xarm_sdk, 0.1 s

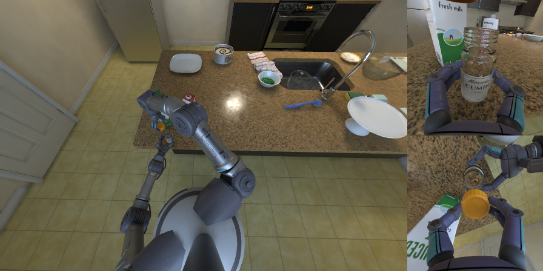R 448 -152 1046, 0 0 -100, -33 94 0, 32, tips 0 -22 96, 8 21 97, -8 21 97. L 423 -156 959, 56 -83 -4, -83 -56 0, 37, tips 0 26 96, 8 -22 97, -8 -22 97. Camera 29 -46 1604, 36 -34 -87, -69 -72 0
right.set_servo_cartesian([447.8, -152.1, 1046.2, 179.9, 0.1, -160.8])
right.set_gripper_position(324)
right.move_thumb(0.0, -21.9, 95.8)
right.move_index(7.6, 21.5, 96.6)
right.move_middle(-7.6, 20.7, 96.5)
left.set_servo_cartesian([422.6, -156.1, 959.2, -175.6, -87.9, -60.2])
left.set_gripper_position(376)
left.move_thumb(0.0, 26.3, 95.8)
left.move_index(7.6, -21.7, 96.7)
left.move_middle(-7.6, -21.8, 96.6)

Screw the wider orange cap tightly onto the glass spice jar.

right.set_servo_cartesian([436.8, -155.8, 1040.4, 179.9, 0.1, -160.9])
right.set_gripper_position(176)
right.move_thumb(0.0, -4.0, 89.9)
right.move_index(7.6, 6.5, 92.6)
right.move_middle(-7.6, 7.3, 93.1)
left.set_servo_cartesian([422.4, -156.2, 959.2, -175.2, -87.9, -60.5])
left.set_gripper_position(227)
left.move_thumb(0.0, 7.3, 90.9)
left.move_index(7.6, -6.0, 92.8)
left.move_middle(-7.6, -7.6, 92.8)
